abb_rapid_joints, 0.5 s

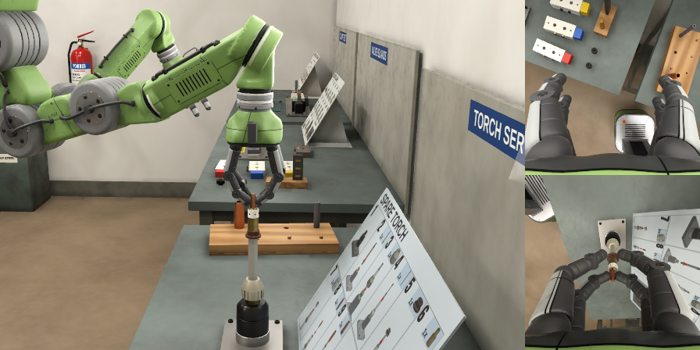R joints 37 14 82 22 105 165 90, 474 -492 1055, 0 0 -100, 93 -38 0, 14, tips 18 -15 147, 18 15 147, -18 10 145, -18 -10 145. L joints 13 -22 92 66 60 -140 134, 535 273 1095, 46 0 -89, 0 -100 0, 126, tips 18 74 147, 18 -74 147, -18 -74 147, -18 74 147. Torso joints 719. Base. Camera 177 -1447 1363, 30 92 -26, 95 -31 1
T_ROB_R: MoveAbsJ [36.9,13.9,82.0,22.3,104.7,165.1,90.0], vmax, fine, tool0;
T_ROB_R: g_MoveTo 13.6;
T_ROB_R: Set_thumb [18.4,-14.6,146.6];
T_ROB_R: Set_index [18.4,15.0,146.7];
T_ROB_R: Set_middle [-18.4,10.0,144.5];
T_ROB_R: Set_ring [-18.4,-10.0,144.8];
T_ROB_L: MoveAbsJ [12.8,-22.1,92.0,66.0,60.0,-139.8,134.2], vmax, fine, tool0;
T_ROB_L: g_MoveTo 126.1;
T_ROB_L: Set_thumb [18.4,74.0,146.6];
T_ROB_L: Set_index [18.4,-74.0,146.6];
T_ROB_L: Set_middle [-18.4,-74.1,146.6];
T_ROB_L: Set_ring [-18.4,74.0,146.6];
Set_torso [719.5];
Set_base [0.0,0.0,0.0];

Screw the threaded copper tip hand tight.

T_ROB_R: MoveAbsJ [36.8,16.3,79.6,22.4,104.8,165.0,113.4], vmax, fine, tool0;
T_ROB_R: Set_thumb [18.4,-14.5,146.6];
T_ROB_R: Set_index [18.4,14.9,146.7];
T_ROB_R: Set_middle [-18.4,-6.2,136.6];
T_ROB_R: Set_ring [-18.4,5.9,137.0];
T_ROB_L: MoveAbsJ [12.8,-22.2,92.0,66.1,60.1,-139.8,134.2], vmax, fine, tool0;
T_ROB_L: Set_index [18.4,-74.1,146.5];
T_ROB_L: Set_ring [-18.4,74.1,146.5];
